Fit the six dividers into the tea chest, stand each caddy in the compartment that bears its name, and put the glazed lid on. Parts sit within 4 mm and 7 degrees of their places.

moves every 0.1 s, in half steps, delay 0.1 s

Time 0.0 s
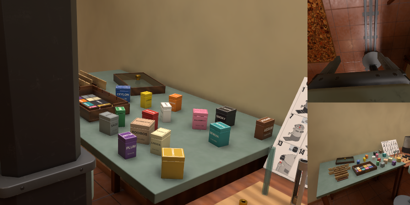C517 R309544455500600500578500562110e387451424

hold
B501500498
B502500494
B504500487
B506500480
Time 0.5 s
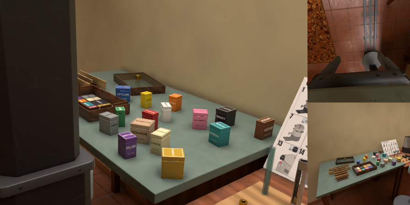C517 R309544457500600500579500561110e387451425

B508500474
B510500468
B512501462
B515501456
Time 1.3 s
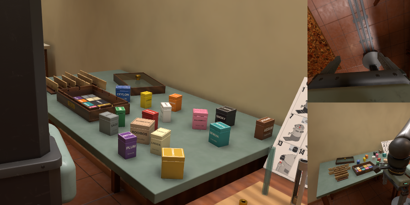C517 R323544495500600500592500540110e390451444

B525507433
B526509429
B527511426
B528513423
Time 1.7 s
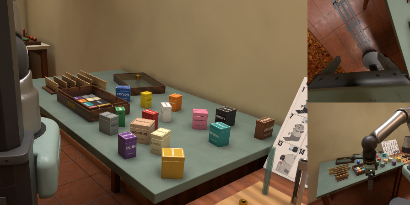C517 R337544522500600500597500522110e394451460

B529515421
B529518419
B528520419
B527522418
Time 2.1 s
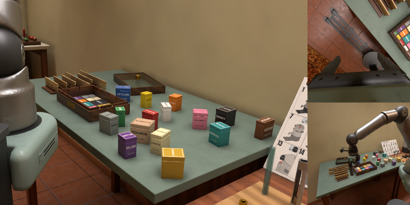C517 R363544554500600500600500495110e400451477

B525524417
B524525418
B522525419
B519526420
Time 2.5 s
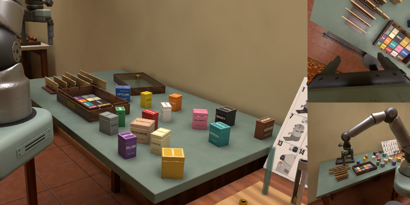C517 R390544575500600500595500469110e407451491

B516526422
B515526425
B512525428
B509524431
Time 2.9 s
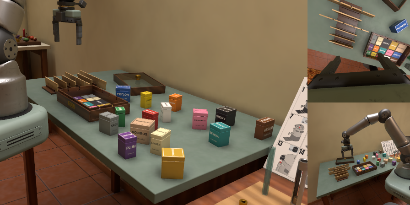C517 R417544585500600500585500448110e414451500

B508522435
B506521439
B504519443
B504517448
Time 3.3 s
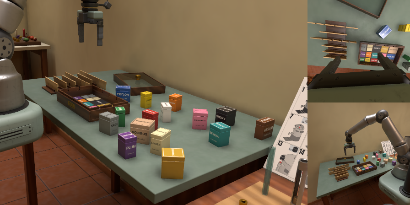C517 R439544586500600500573500432110e419451504

B502515454
B501513460
B501510465
B500508471
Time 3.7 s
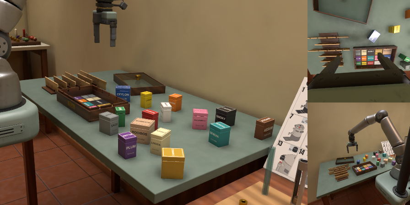C517 R453544583500600500563500422110e423451505

B500506478
B500505484
B500503490
hold
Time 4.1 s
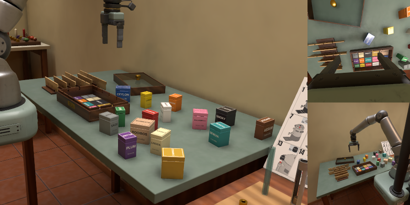C517 R460544580500600500558500418110e425451504

hold
hold
hold
R498500501500498500460
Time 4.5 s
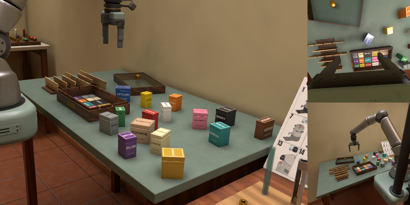C517 R460544580500600500558500418110e425451504

R493500504500494500460
R484502512500484500460
R461508531500460500460
R436520552500434500460
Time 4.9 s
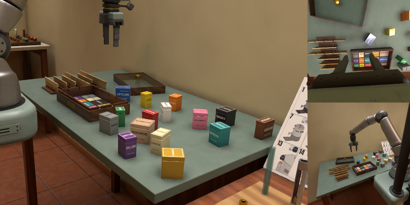C517 R458544582500600500566500425048e425451505

R416542566500416500487
R407564574500408500500
R404578576500404500500
R404580576500402500500
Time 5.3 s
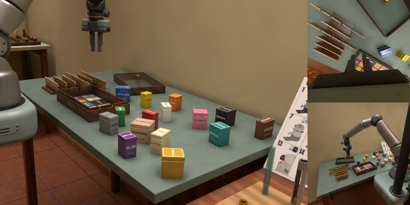C517 R439555597500600500598500481020e425457514

R406580572500406500500
R413582568502414499500
R436578552503434501500
R457572534501456502500
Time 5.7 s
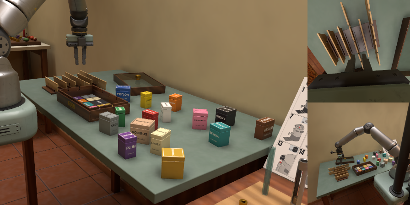C517 R418574613500600499588500548020e424472531

R482550516500480500500
R493528504502494499500
R500510500
hold
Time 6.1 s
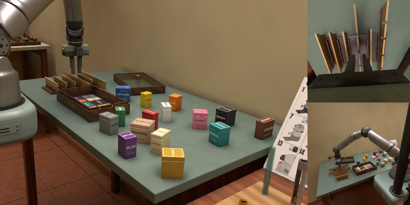C517 R415583616500600500580500560020e423481537

hold
hold
R502516499
R502532499
R500538500
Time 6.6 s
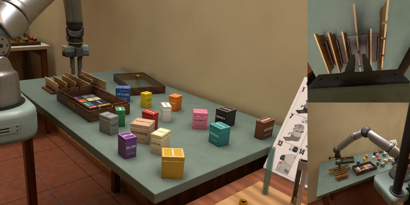C517 R415585616500600500580500560020e424481537

R500536500
R501524502
R501510502500500500480
hold
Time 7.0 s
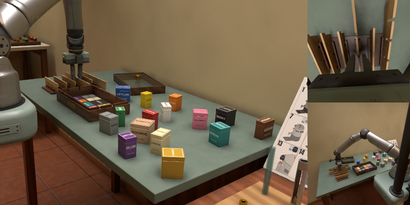C517 R415592616500600500580500560020e424485540

hold
R500500500
hold
hold
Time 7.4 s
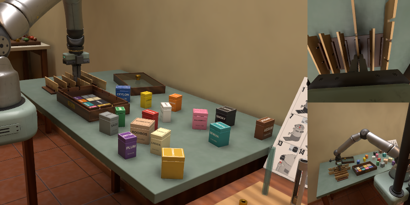C517 R415592616500600500580500560004e424485540

R500498500
R500488500
R500474500
R499448498500502500500
R501428494500506500500
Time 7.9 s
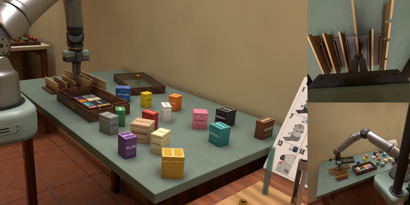C517 R415588616500600500580500560004e424484539

R508436486500518500500
R514458473498536501500
R520480457498558501500
R527494441500576500500
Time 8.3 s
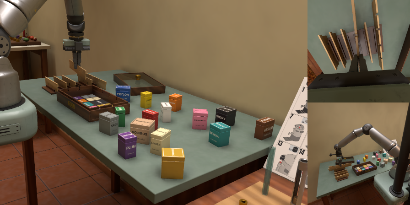C517 R417576611500600500591500541004e423475533

R532500433500586500500e497454462
R532500431500590500500e495458461
R532500431498590501500
R531498432498590501500
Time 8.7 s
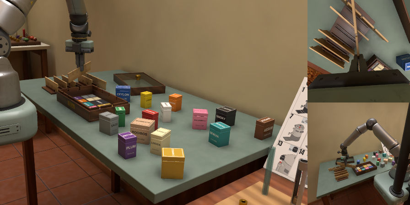C517 R424576596500600500597500476004e422464524

R533498432500590500500
R532500431500590500500
R532500431498592501500
R531500432497592499500
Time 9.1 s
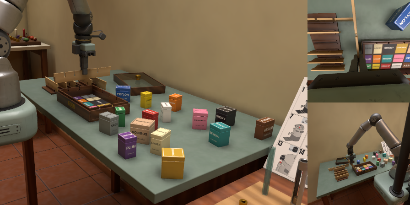C517 R431576581500600500558501419004e418456517

R531500432499590498500
R532500431500590500500
R533500432500590500500
R532500431500590500500
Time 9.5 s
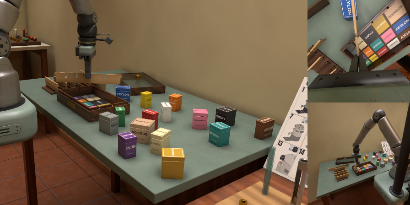C517 R438576565500600500491500400004e414451510

R531500432500588500500
R529500437500582500500
R523508450497566499500
R517516466497548499500
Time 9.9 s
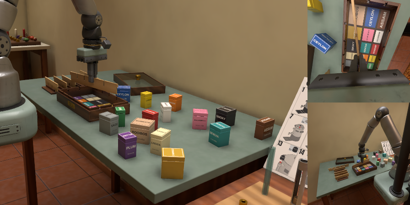C517 R445576551500600501433500426004e412447505

R509522480500526500500
R504520491500510500500
hold
hold
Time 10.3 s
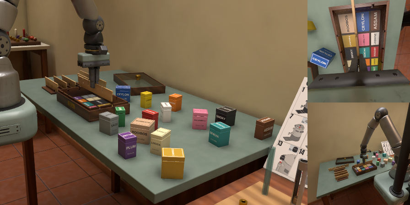C517 R447580547500600500420500440004e413448506

R500500500
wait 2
R498502501503500501500
R499506503504500502500
R501508502505502504500
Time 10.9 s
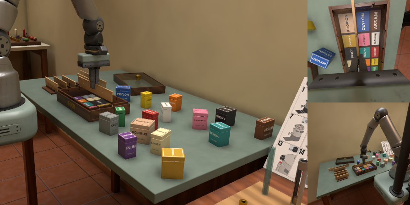C517 R447580547500600500421500439004e413448507

R502508499508502505500
R501508497508500505500
R502508499505500504500
R502508499
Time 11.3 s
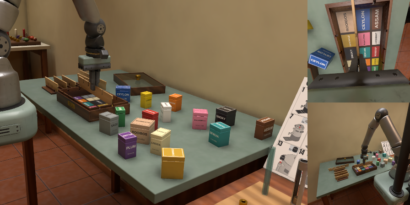C517 R447582547497600505420500440004e417449505

R501508497
R499510498499498498500
R499510498496500498500
R498510501495500496500
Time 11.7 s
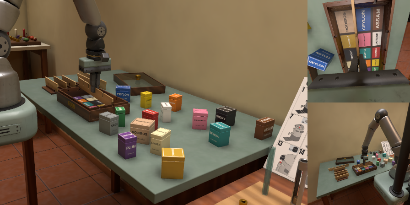C517 R447584547496600506420500439004e418449506

R498510501495500496500
R498510501496500498500
R498510501496500498500
R500510500
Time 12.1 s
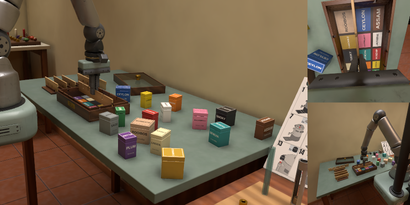C517 R447587547498600502420500439004e417451510

R498510501499500498500
R500508500499500498500
R502504503
R505504504
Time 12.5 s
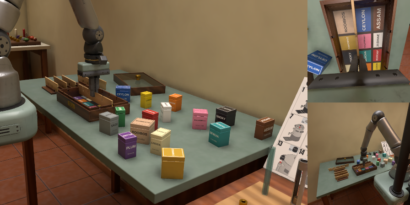C517 R447588547500600500421500439004e416452512

R505506504
R504504502
R500504500
R499504498
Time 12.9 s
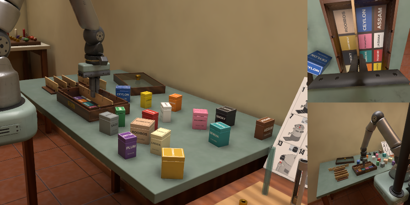C517 R447589547500600500421500439004e417453513

R495504496
R496504498
R500506500
R503508501
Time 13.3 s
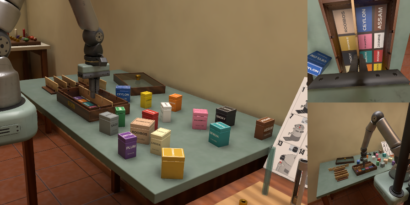C517 R447590547500600501420501439004e417453513

R503508501
R503504501
hold
hold
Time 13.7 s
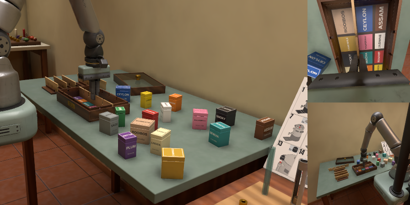C517 R447592547500600500420500439004e418454514

R503500501500500500512
hold
hold
hold
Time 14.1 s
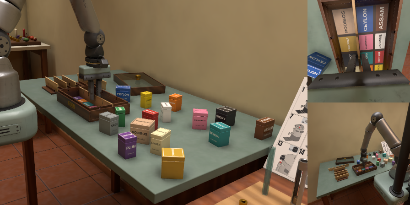C517 R447592547500600500420500439016e418454514

R498496501
R500486500
R500468500
R498442501
R497432511500500500504
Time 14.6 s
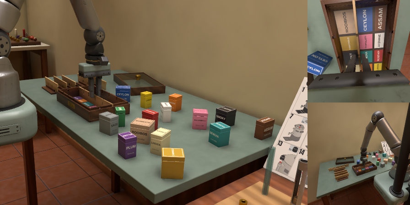C517 R447588547500600500420500439016e416452512

R493448535
R488472564
R481490592
R478498612
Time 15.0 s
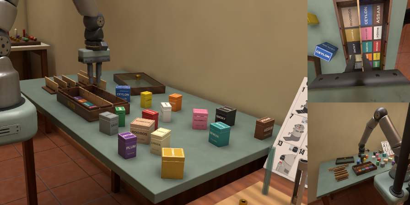C517 R446577555500600501420500439020e411449509

R474502622500502500500
R474502625
R474500625
R476500625e496556561
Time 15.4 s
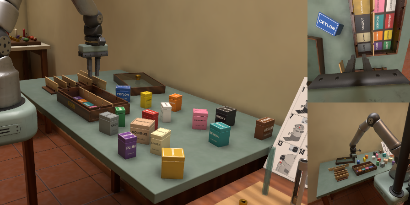C517 R440576582500600500420500440020e407458522

R476500625e497564563
R475502623e494572563
R474502617e495580560
R479506603e498582553
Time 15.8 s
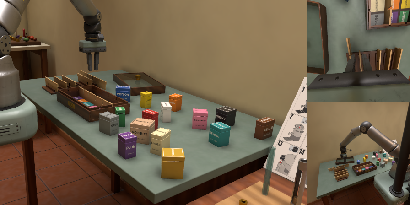C517 R435576609500600500420500440020e406472537

R485520575e500572542
R492530547e503556528
R498528523e503534517
R500522507e503516508
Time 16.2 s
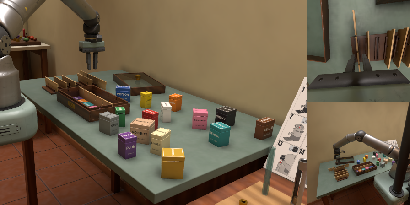C517 R431580627500600500420500440020e406489546

hold
hold
hold
hold
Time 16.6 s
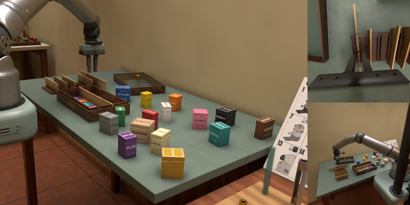C517 R431583628500600500420500440020e406491547

R500518500
R500534500
R500540500
R500534500
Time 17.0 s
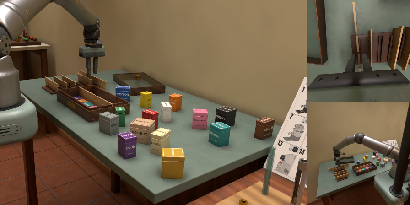C517 R431587628500600500420500440020e406493548

R500524500
R500510500499500498480
hold
R500500500500500500500
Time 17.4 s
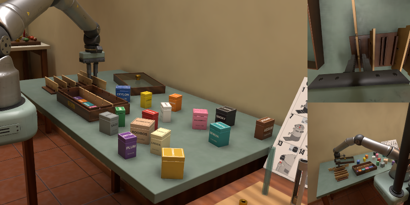C517 R431592628500600500420500440019e406495549

hold
hold
hold
R500498500
R500488500
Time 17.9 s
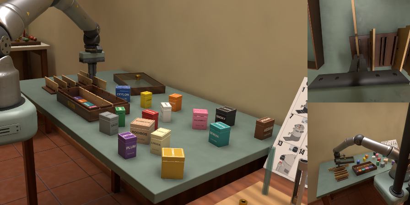C517 R431592628500600500420500440004e406495549

R500472500
R499444498
R499424491
R502436468
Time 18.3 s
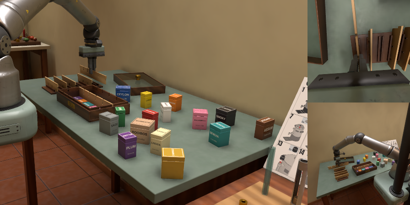C517 R431583627500600500420500440004e406492548

R505462440
R507484409
R507494385
R509498374
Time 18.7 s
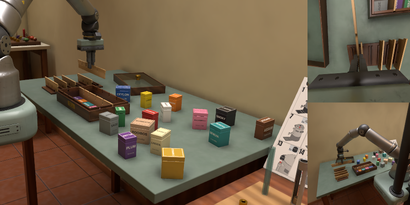C517 R432576611500600500420500440004e404475539

R509500370
R508500368
R509500370
R509500370498498501500
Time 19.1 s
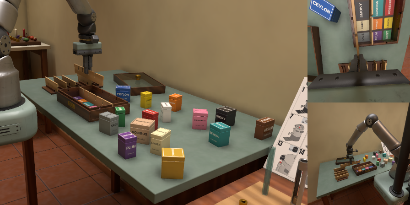C517 R434575582500600501420501440004e404458523

R509500370
R508500373
R509500377
R506508400
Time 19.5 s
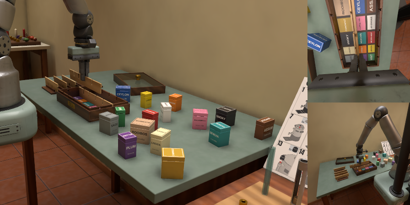C517 R436576554500600501421500439004e405447508

R505516429
R505520462
R502520485
R501514497
